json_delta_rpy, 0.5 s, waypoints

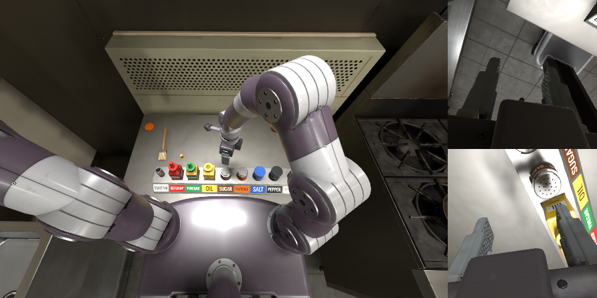R 346 -18 1052, 2 2 -100, -96 29 -1, 73. L 168 455 1073, 0 -1 -100, 26 -97 1, 49. Base. Head 0 60. Camera 6 1 1684, 50 0 -87, 0 -100 0

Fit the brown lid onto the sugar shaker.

{"right": {"position": {"x": 103.2, "y": -96.5, "z": -15.3}, "rotation": {"roll": -1.5, "pitch": -1.8, "yaw": 18.5}}, "left": {"position": {"x": 1.1, "y": 0.9, "z": -0.6}, "rotation": {"roll": 0.1, "pitch": 0.1, "yaw": 0.0}}}
